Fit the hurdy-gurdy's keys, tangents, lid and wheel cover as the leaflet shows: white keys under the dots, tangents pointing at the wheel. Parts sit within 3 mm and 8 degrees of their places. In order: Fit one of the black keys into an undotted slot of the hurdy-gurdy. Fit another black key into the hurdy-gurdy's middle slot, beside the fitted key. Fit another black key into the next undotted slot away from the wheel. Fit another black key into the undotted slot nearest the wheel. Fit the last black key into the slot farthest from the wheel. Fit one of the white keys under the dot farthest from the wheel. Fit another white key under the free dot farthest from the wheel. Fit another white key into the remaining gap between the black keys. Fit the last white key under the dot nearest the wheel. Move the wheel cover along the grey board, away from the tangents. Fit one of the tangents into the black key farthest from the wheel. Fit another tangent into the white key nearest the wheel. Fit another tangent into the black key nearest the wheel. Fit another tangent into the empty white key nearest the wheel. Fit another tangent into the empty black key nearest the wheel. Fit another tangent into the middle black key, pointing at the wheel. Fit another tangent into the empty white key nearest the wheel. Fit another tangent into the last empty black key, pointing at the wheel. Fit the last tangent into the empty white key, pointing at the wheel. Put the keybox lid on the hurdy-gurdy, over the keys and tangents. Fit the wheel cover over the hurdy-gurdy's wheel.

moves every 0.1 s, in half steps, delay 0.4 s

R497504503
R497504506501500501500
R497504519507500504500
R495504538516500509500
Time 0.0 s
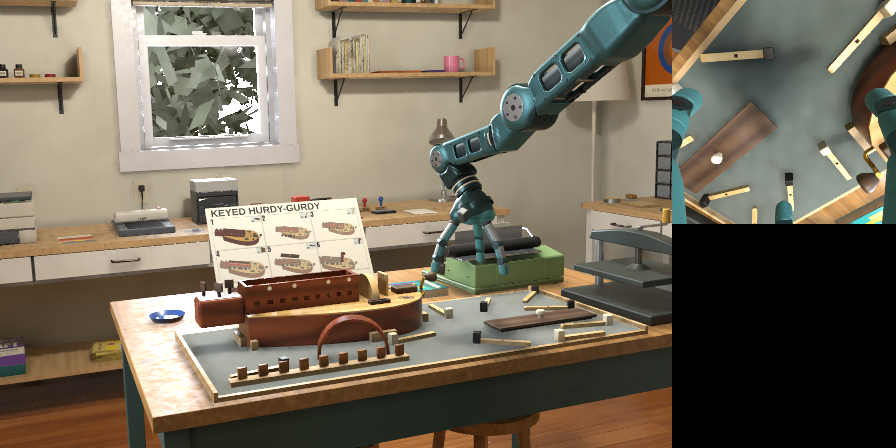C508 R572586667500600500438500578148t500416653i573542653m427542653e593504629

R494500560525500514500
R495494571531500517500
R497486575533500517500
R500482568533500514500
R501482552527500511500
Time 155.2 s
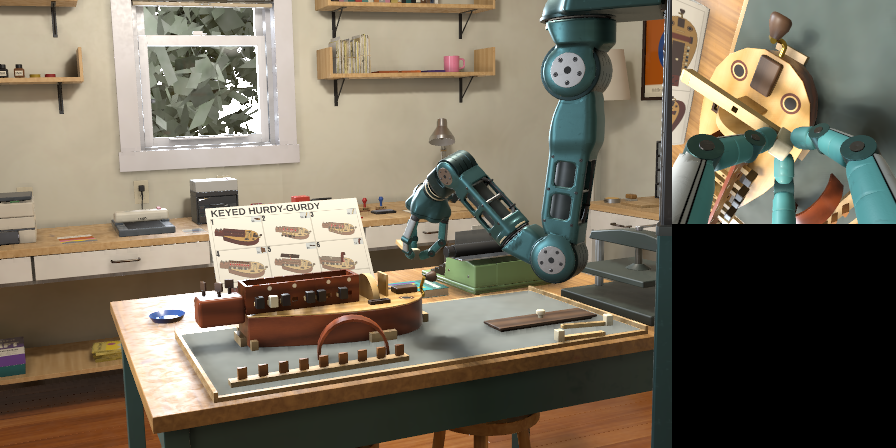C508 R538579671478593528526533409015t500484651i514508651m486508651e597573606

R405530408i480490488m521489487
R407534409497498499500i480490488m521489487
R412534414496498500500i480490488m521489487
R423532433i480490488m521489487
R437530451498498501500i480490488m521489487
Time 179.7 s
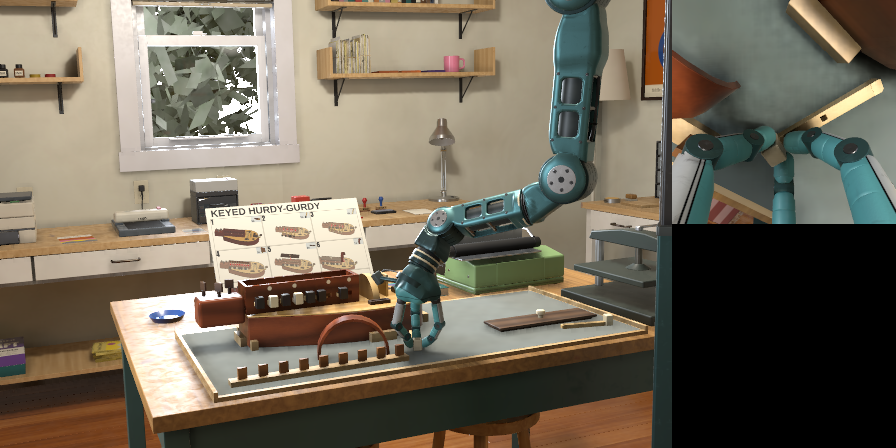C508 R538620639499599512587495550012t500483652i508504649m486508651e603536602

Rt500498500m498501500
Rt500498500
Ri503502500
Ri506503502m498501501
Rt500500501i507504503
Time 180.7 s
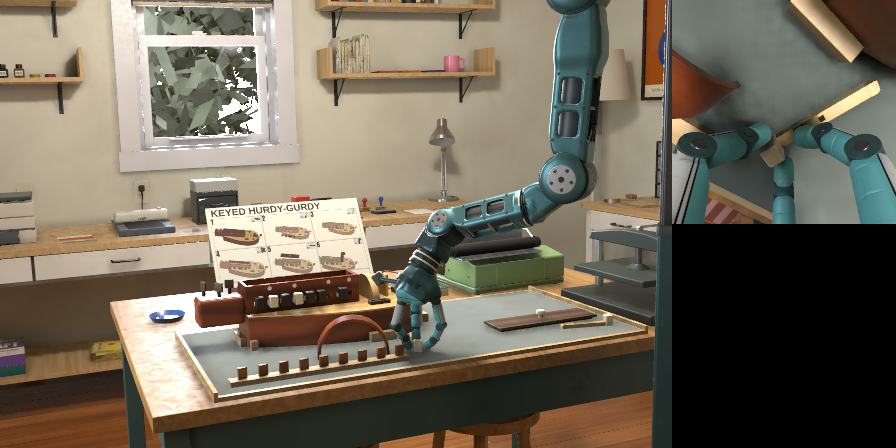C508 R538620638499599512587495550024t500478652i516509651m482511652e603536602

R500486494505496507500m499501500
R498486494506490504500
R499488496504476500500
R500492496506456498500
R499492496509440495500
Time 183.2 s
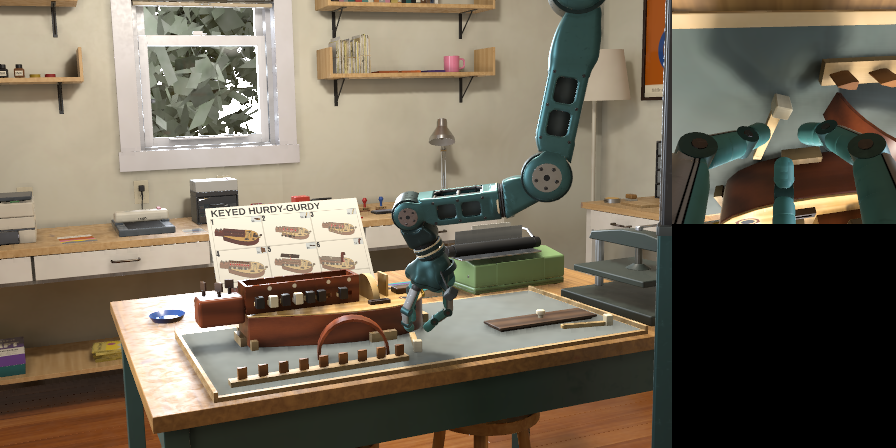C508 R538610637478594526403475507029t500477653i520511652m480511652e593535603

R497496493516430475500
R497496493514430475500
R497496493512430474500
R499498492511430472500
R498500490509430473500
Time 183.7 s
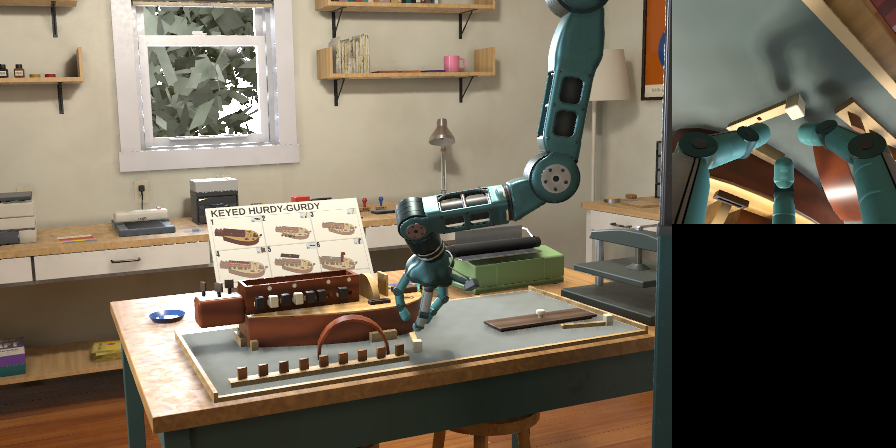C508 R538608637480594527418498443029t500477653i520511652m480511652e595536601

R498502490507436474500
R498506490506444476500
R497512493501460480500
R497516493499478485500
R498516494495492487500
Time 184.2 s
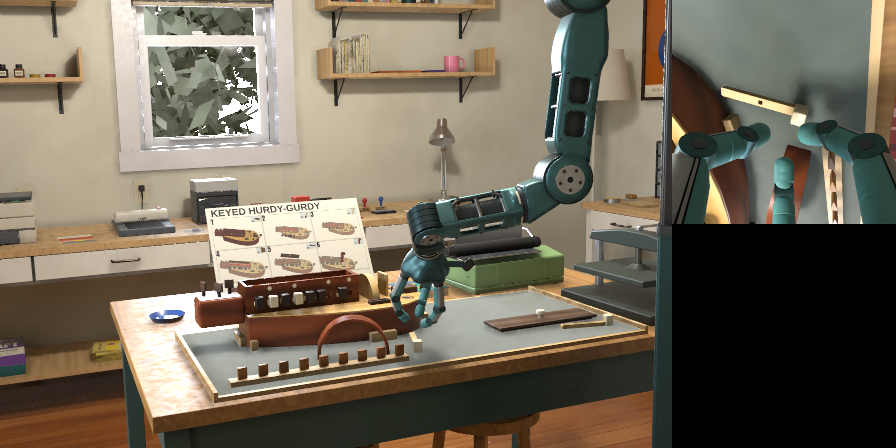C508 R538606636487596525472521406029t500477653i520511652m480511652e600536600

R496514495494498485500
R497510497496500489500
hold
hold
hold
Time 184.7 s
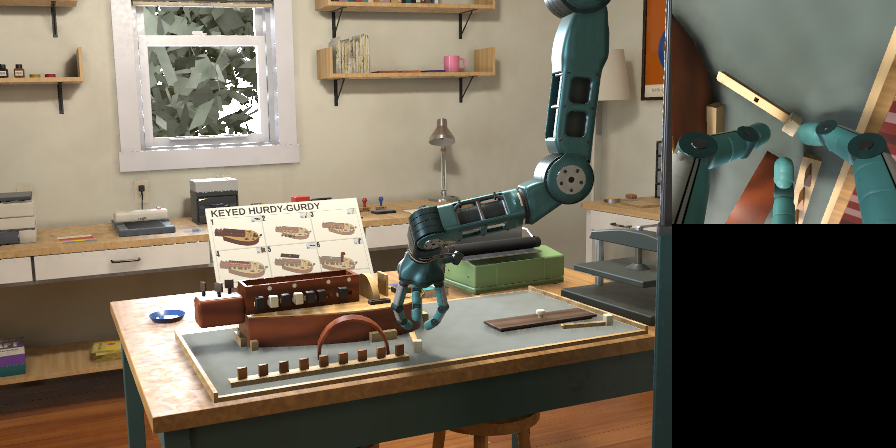C508 R538609635496597522500522403029t500477653i520511652m480511652e600536600

hold
hold
R500506494
hold
R498504494
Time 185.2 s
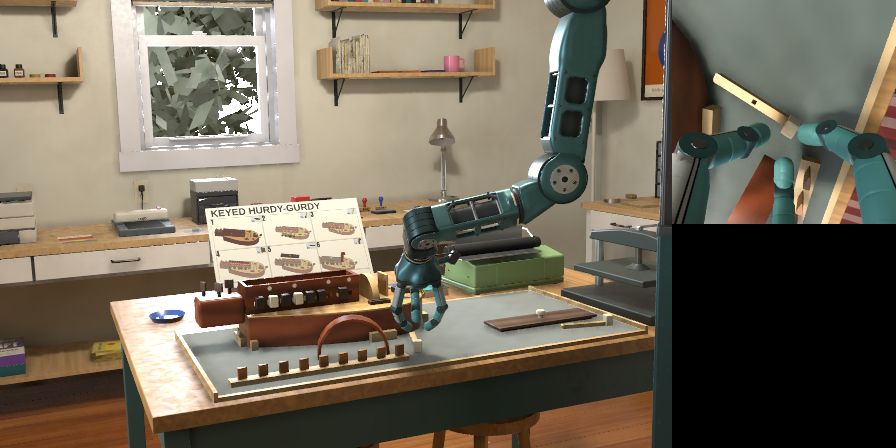C508 R538609635500598521501521402029t500477653i520511652m480511652e598536600

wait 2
R498522494
R498540494497500499500
R498546494
R496542495
R498534494
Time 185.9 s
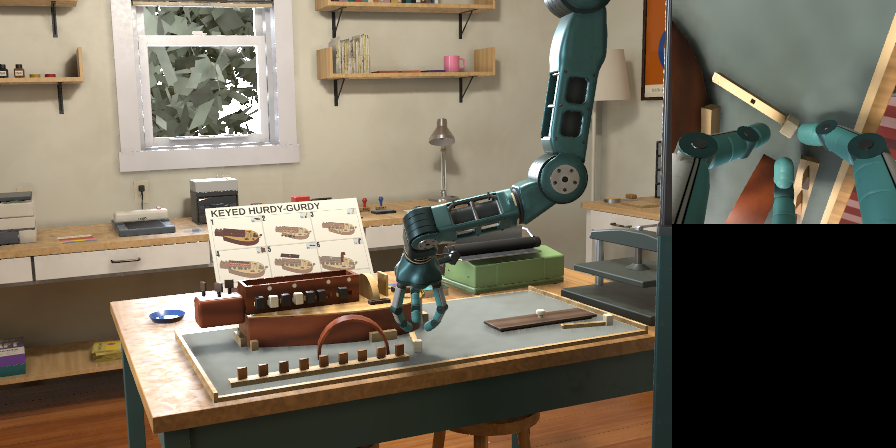C508 R538609635500598521501521402029t500477653i520511652m480511652e598536600

R499524496
R499514496
hold
hold
Rt500503500i498499500m502499500
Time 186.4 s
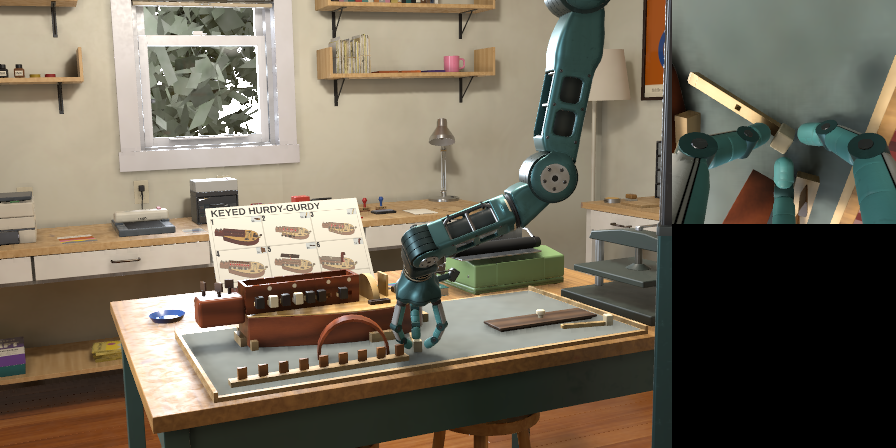C508 R538619634500598520501520402029t500477653i520511652m480511652e593535600

Rt500505500i496498500m504498500
Rt500505500
Ri496498500m504498500
Rt500506498i493496497m507496497
Rt500512495i486492493m514492493
Rt500513494i484491491m515491491
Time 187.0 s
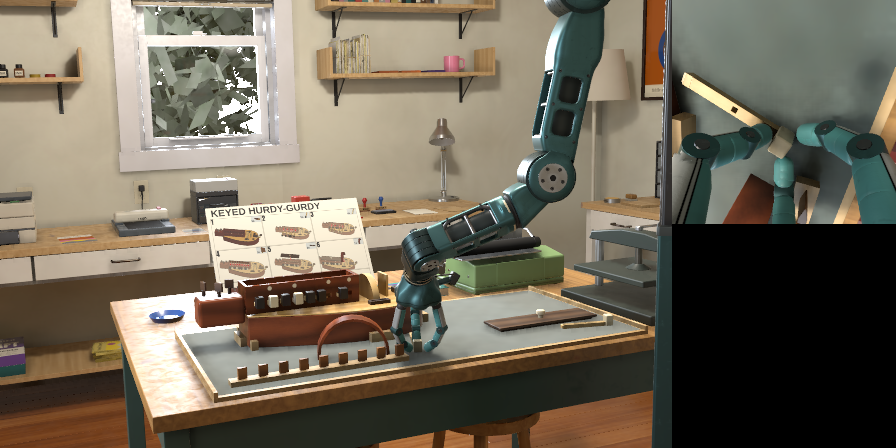C508 R538620634500598520501520402025t500480653i518511652m482511652e593535600

Rt500510495i487492493m513493493
Rt500507496i490494494m510494494
Rt500506497i491495495m508495496
Rt500505497i492495496
Rt500507497i490495495m509495495
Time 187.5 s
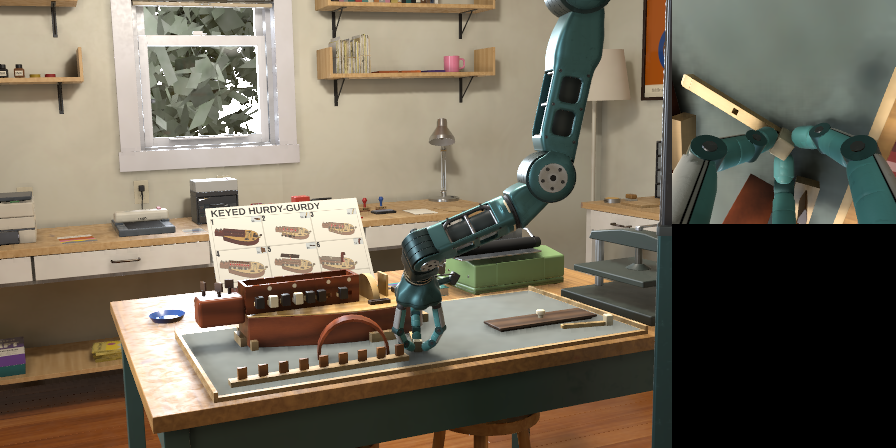C508 R538620634500598520501520402016t500485652i515508652m485508652e593535600

Ri489494495m510494495
Rt500508496i488493494m511494494
R497506497m512494494
Rm511494494
Ri489494494
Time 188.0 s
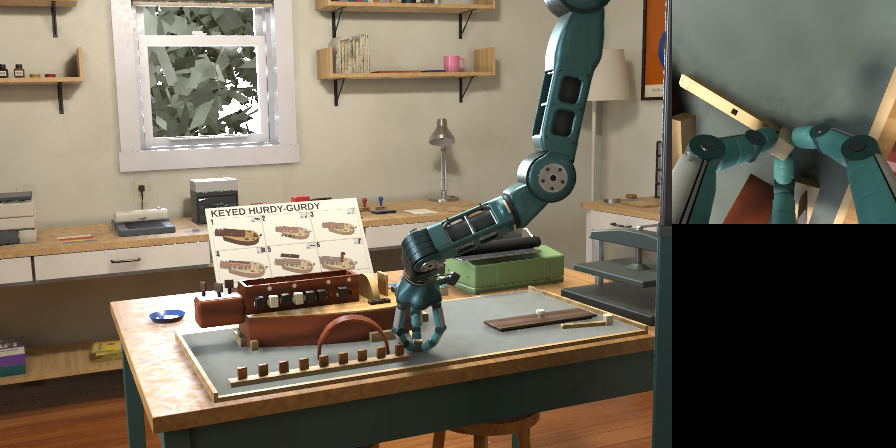C508 R538620635500598520501520402016t500484652i515509652m485508652e593535600

hold
Ri488493494m512494494
R499492496
R499472496t500509496i487493493
R496450495i487493493
R490430495t500508496i487493493
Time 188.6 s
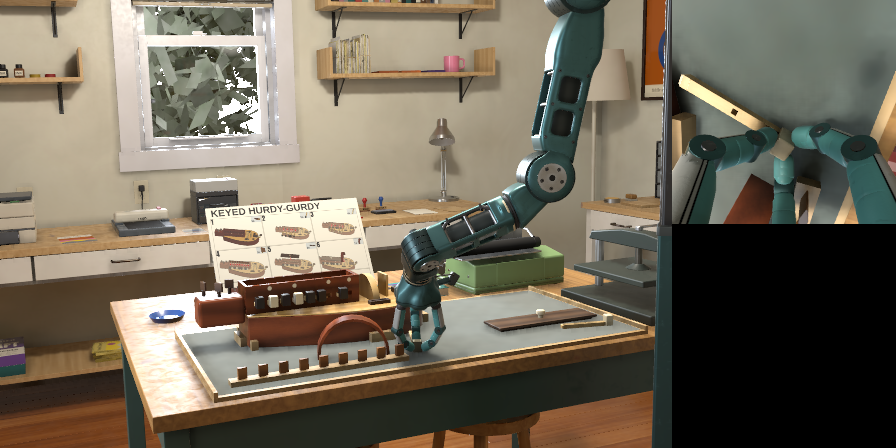C508 R537620635500598520501520402016t500485651i515508652m485508651e592535600

R481424496500498500500i488494493
R469430497500492500500
R452442497499484498500
R435452497497474497500t500509496i487493493m513493493
R420462498496466500500
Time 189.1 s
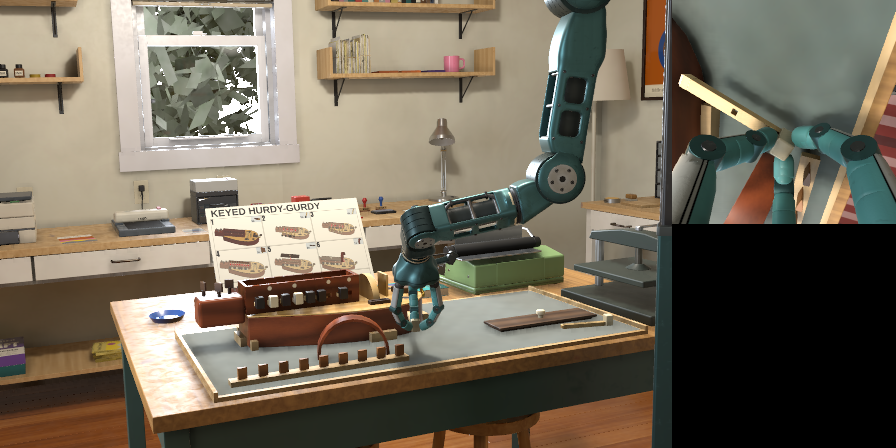C508 R536607635500598520501520402016t500485651i515508652m485508651e597536600

R411470497496464500500i486493493m514493493
R413476501498470501500i486493493m514493493
R420482505500482500500i486493493m514493493
R438492511500492500500i486493493m513493493
R459502516
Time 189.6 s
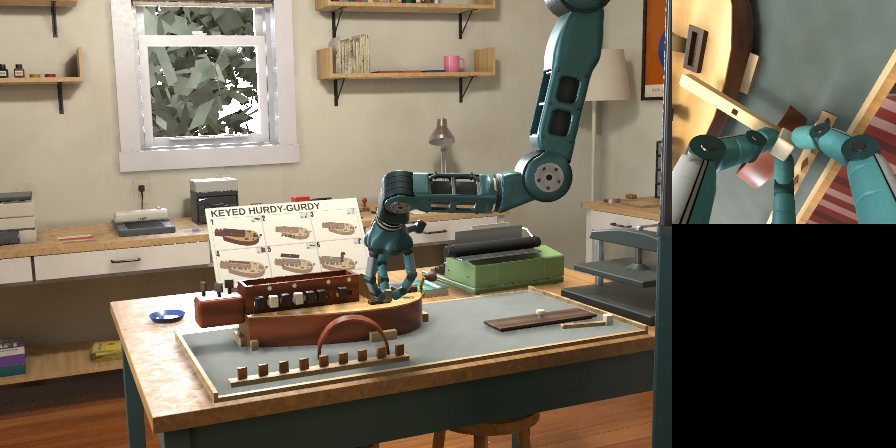C508 R520592635496598518523518404016t500485651i515508651m485508651e591535600

R480508514i487494493m513494493
hold
R499504498
Rt500508496i487494493m513494493
R499504496500498500500i487494493m513494493
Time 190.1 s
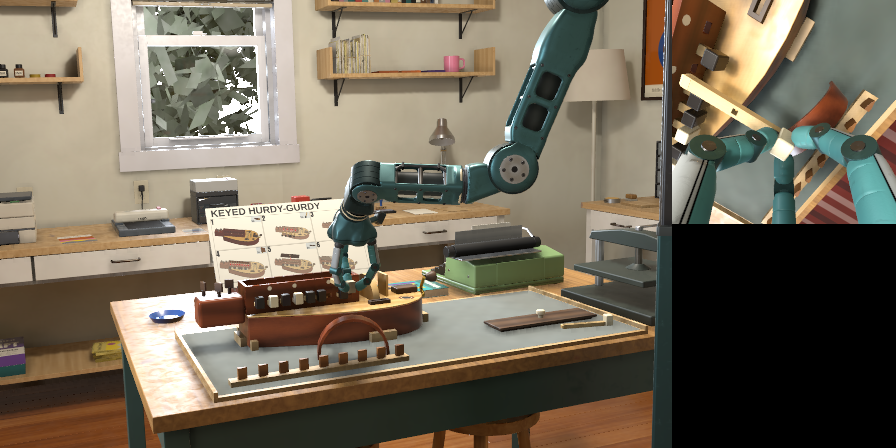C508 R504589638495598517534517408016t500485651i515508651m486508651e577531602

Ri487494493m513494493
Rt500509496i487494493m513494493
R499516496i486494493m513494493
R499538496499502498500i486494493m513494493
R496548501i486494493m513494493
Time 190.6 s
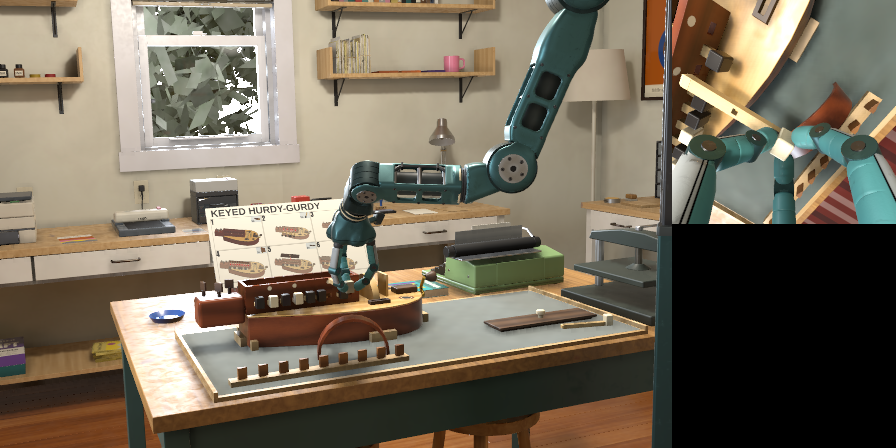C508 R504589639494598516535517408016t500485651i515508651m486508651e576531602

R492544507501500497500i487494493m513494493
R493532509i487494493m513494493
Rt500508496i487494493m513494493
Ri487494493m513494493
Ri487494493m513494493
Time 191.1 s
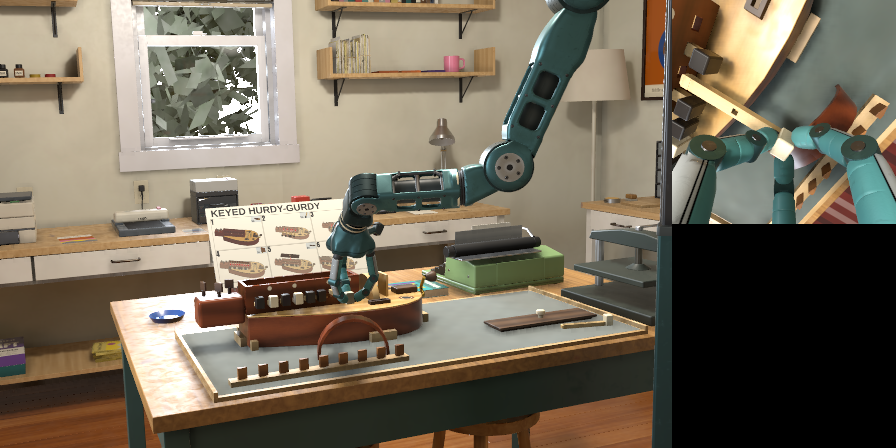C508 R503596639495599516534517408016t500485651i515508651m486508651e574530602

Ri487494493m513494493
Ri486494493m513494493
R497504499i486494493m513494493
R496504501i486494493m513494493
R495504504i486494493m513494493
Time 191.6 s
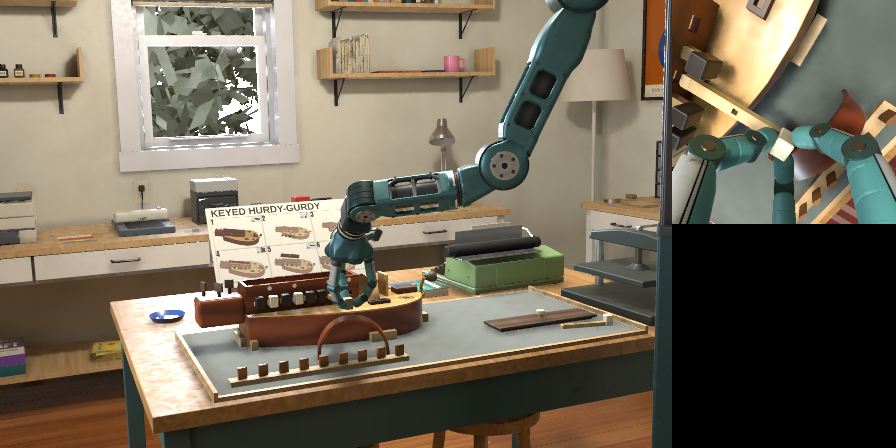C508 R503598641495598517535517408016t500485651i515508651m486508651e573530603

R496504506i486494493m513494493
R494504507i486494493m513494493
R495504504i486494493m513494493
R496504501i486494493m514495493
Ri486494493m514495493
Ri486494493m514495493
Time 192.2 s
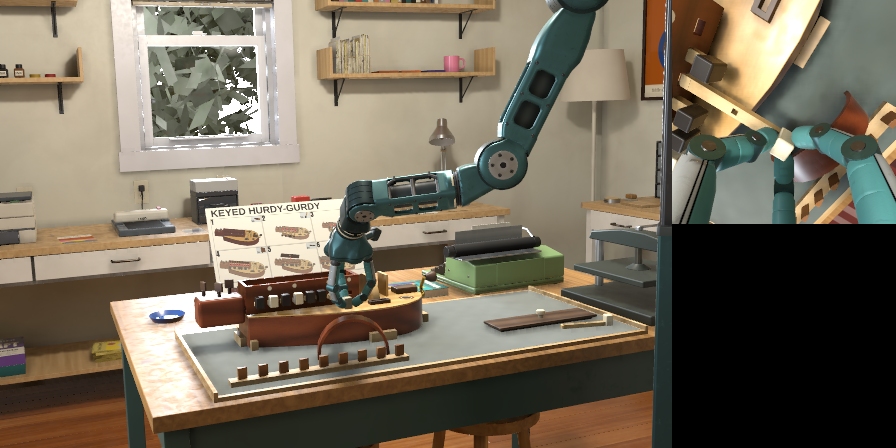C508 R502598642496598517535517408016t500485651i515508651m486508651e572529604

Ri486494493m514495493
R497506503i486494493m514495493
R490506514501502502500i486494493m514495493
R485506529i486494493m514495493
R481506541i486494493m514495493
R481504546i486494493m514495493
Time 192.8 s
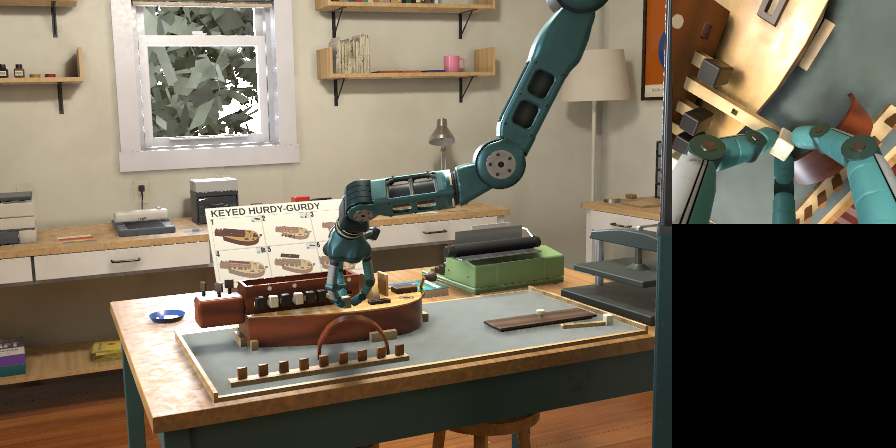C508 R502598643496598517535517408016t500485651i515508651m486508651e571529604

R483504539i486494493m514495493
R487506528t500509496i486494493m514495493
R489504521i485494492m514494492
R492504514i485494492m515494492
Ri485494492m515495492
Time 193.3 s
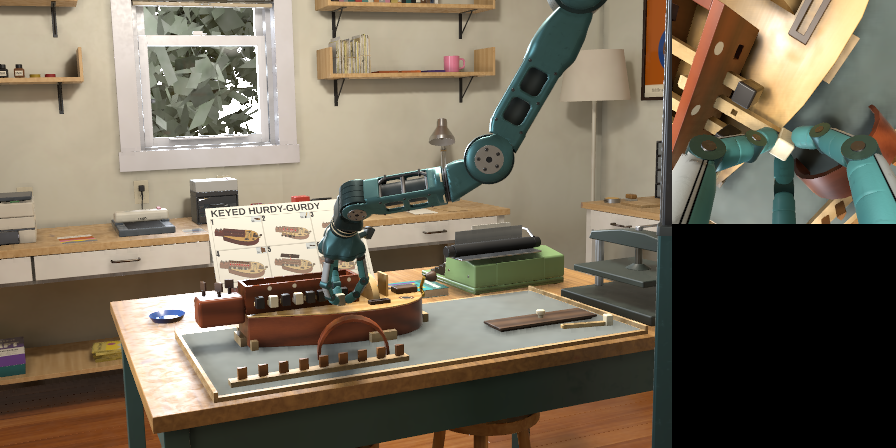C508 R498598652495598517534518408016t500485651i515508651m486508651e567526608

Ri485494493m514495493
Ri485494493m514495493
Ri485494493m514495493
Rt500504499i492497497m507497497
Rt500501500i499500500m501500500
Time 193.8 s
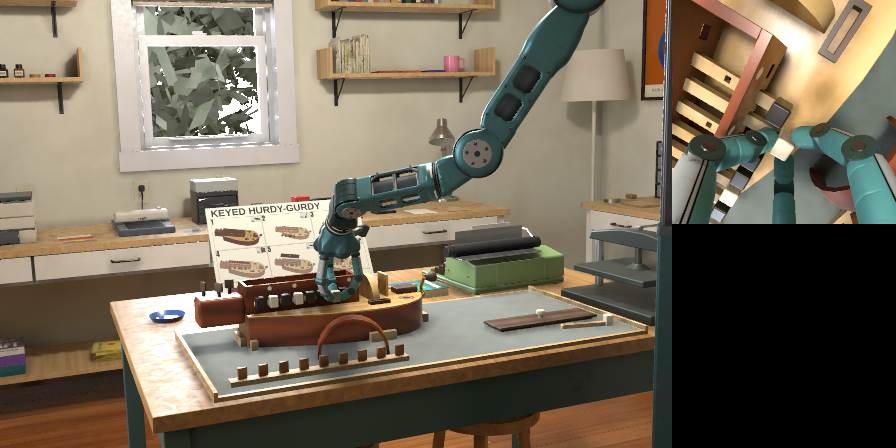C508 R496598658495598517534518408016t500485651i515508651m486508651e563524611

Rt500499500i501500500m499500500
Rt500499499i501501499
Rm500500499
hold
R498496494
R501480491502500499500
R504474481505500502500
R510484464510500505500i499500500
R516498451512500504500t500498501i500500501m500500501
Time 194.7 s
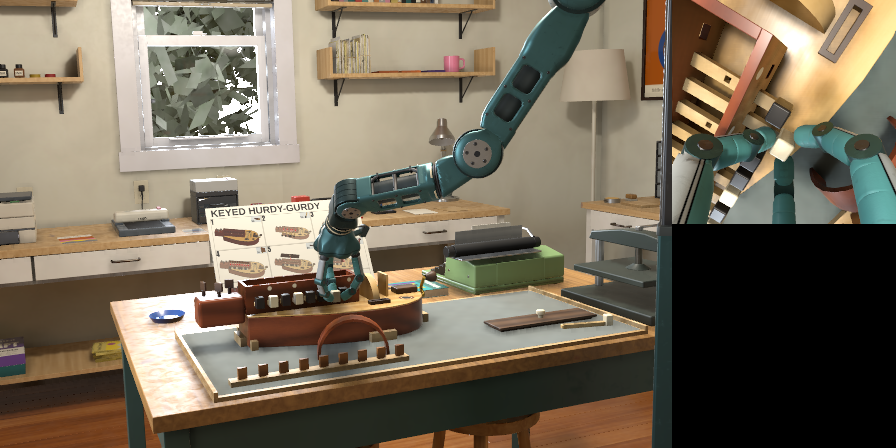C508 R496598658495598517534518408020t500483651i517510651m484509651e563524611

R515508449510500503500m499500501
R509518467t500497501i501500501m499501501
R499530492
R492530512
R489518521
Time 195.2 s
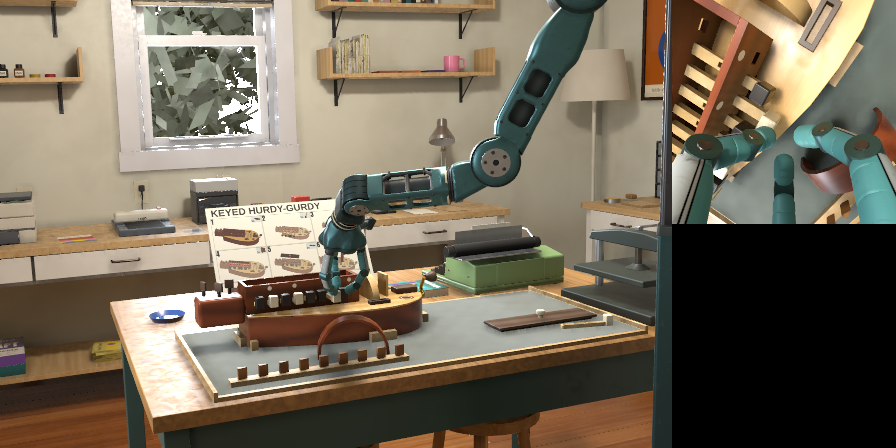C508 R499594651492597525533526409020t500482652i517510652m484509652e570528606

R488508519
R492504514
R494504507
hold
hold
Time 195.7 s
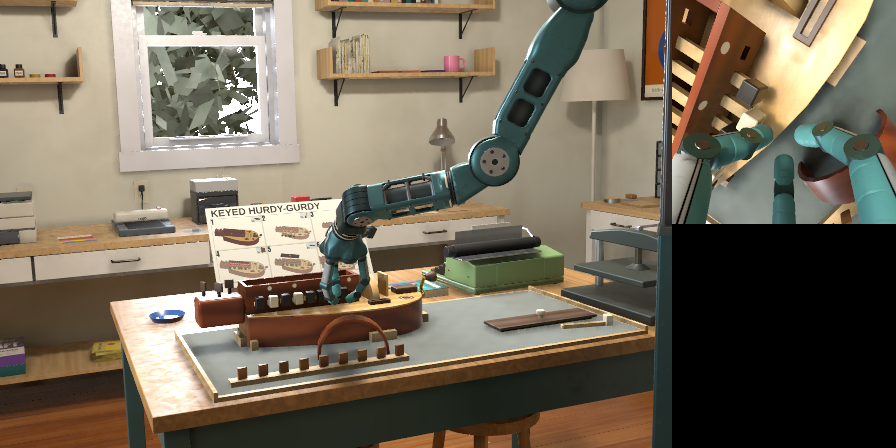C508 R499598652491596525533527410023t500480652i517510652m483510652e569528605

hold
R502492493t500497500i503501500m497502500
R507480491
R526480494500502500500
R549488500499508503500
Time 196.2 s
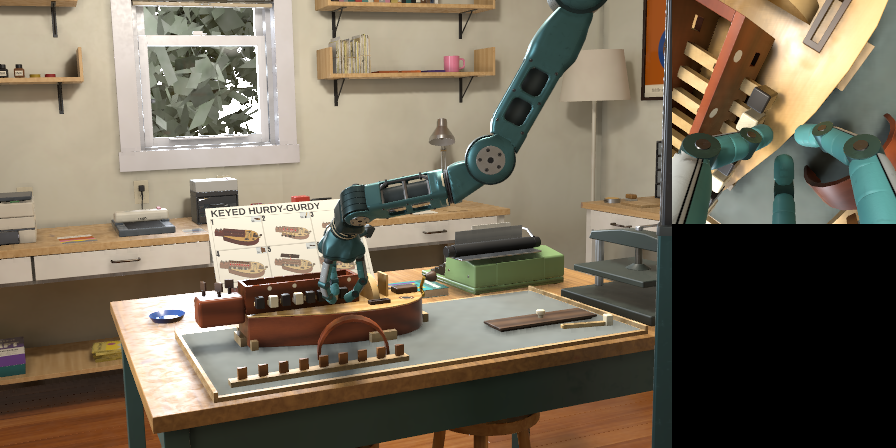C508 R498598653491596525533527410023t500480652i517510652m483510652e568527606

R572496505496520506500
R593502509495534508500
R612508513492550512500
R623512513489560515500
R625514512487568518500
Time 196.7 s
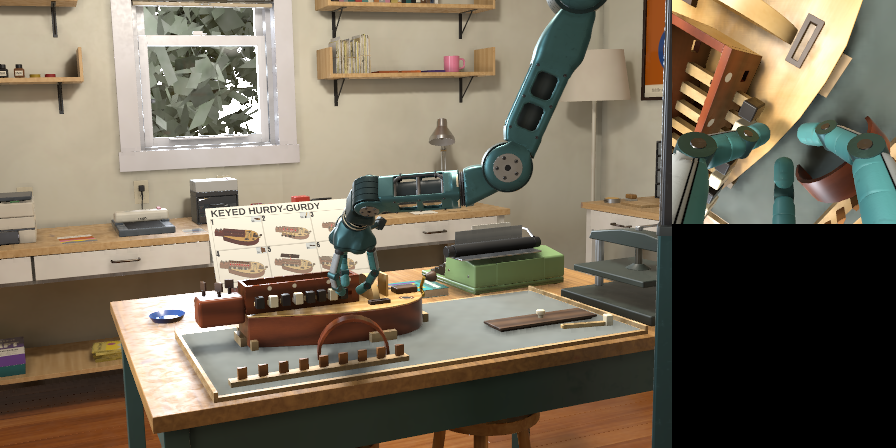C508 R506593653491596525529527408029t500477652i520511652m480511652e576531605

R624514511486574518500
R617514509485576516500
R611514511484576515500
R607516511482576515500
R604516510482576515500
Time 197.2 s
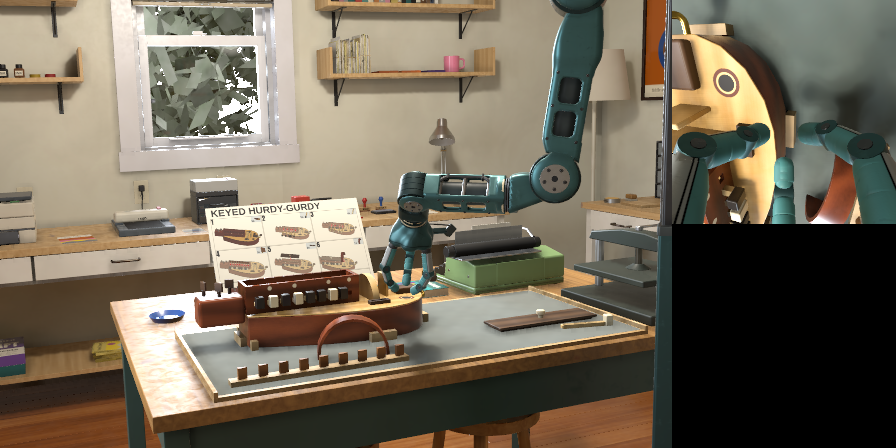C508 R537595658488597521475517405029t500477652i520511652m480511652e597536603

R604514510483578513500
R604512510483578511500
R604512510483576511500
R604514510482576509500
R607514511482576509500
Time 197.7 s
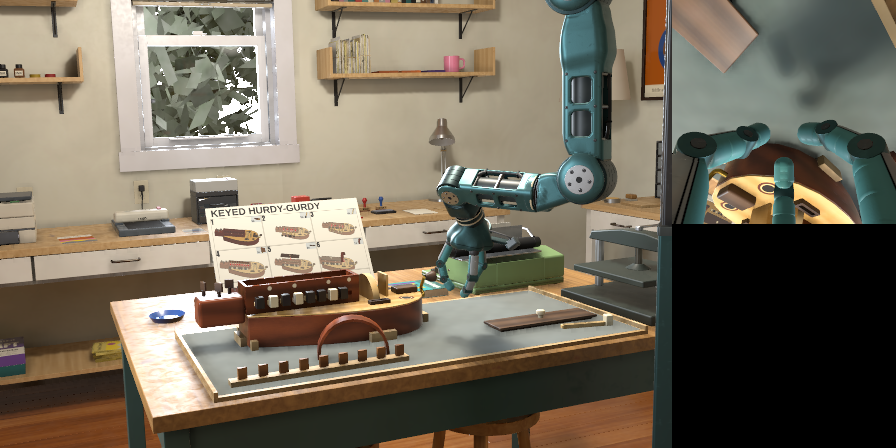C508 R567598662485598514418496443029t500477652i520511652m480511652e610536597

R612514513480576510500
R619514515479576508500
R626514516481574505500
R629514517482568503500
R625514514482558503500
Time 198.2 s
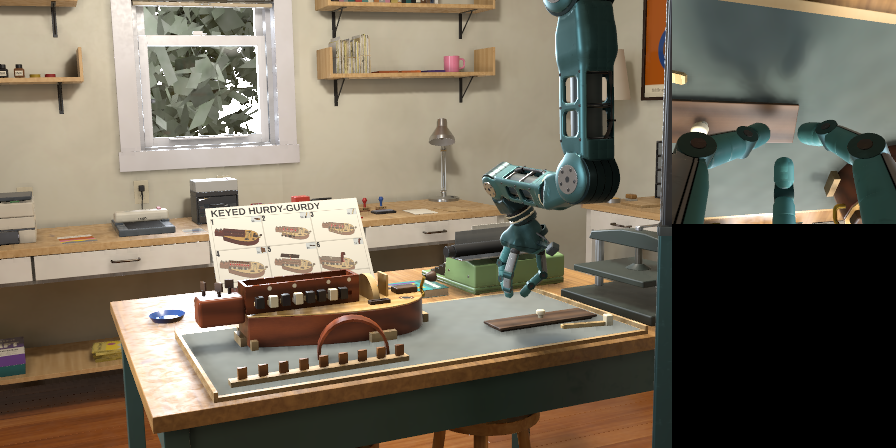C508 R597601665482598509403481513029t500477652i520511652m480511652e609536593

R611514511485546501500
R595512509491532499500
R584512507495516498500
R575512506497506497500
R558514506
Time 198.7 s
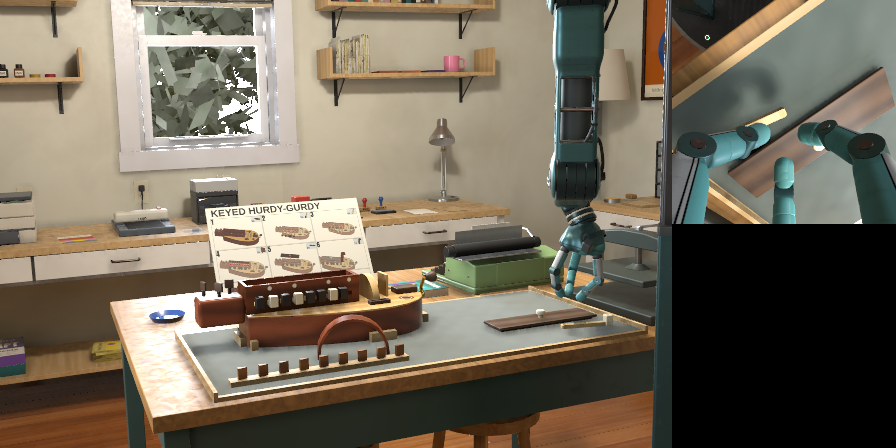C508 R629605669479598503430483570029t500477652i520511652m480511652e608536608

R538514505501500497500
R518508502
R506502498
hold
hold
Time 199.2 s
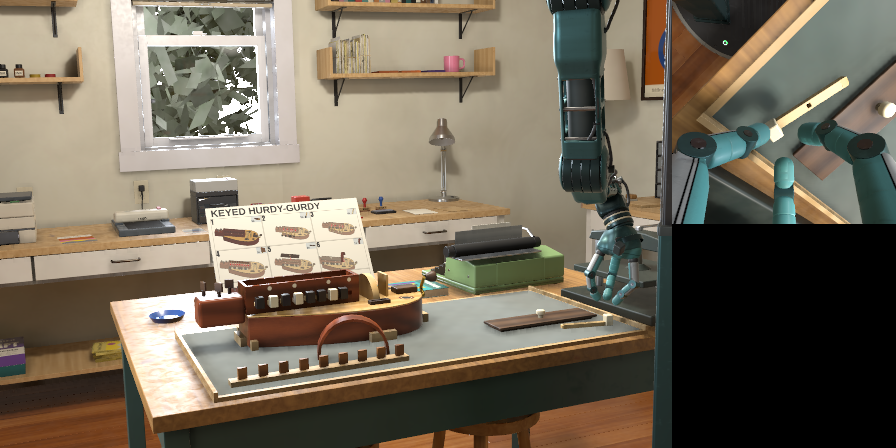C508 R647608672480598502439486578029t500477652i520511652m480511652e617533621

hold
hold
R503494503
hold
R503494503
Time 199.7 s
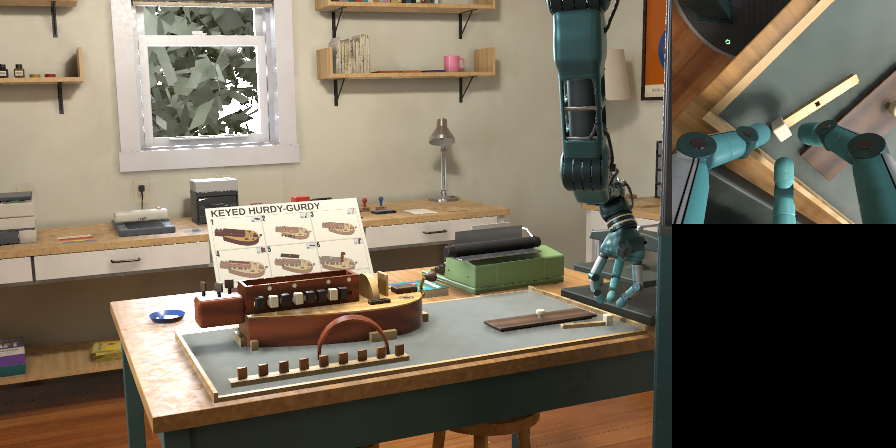C508 R650610672480598501439487578029t500477652i520511652m480511652e618533622

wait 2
R503510507506498498500
R506524515507498497500
R506530517
R508526514505500496500
R506516511507500495500
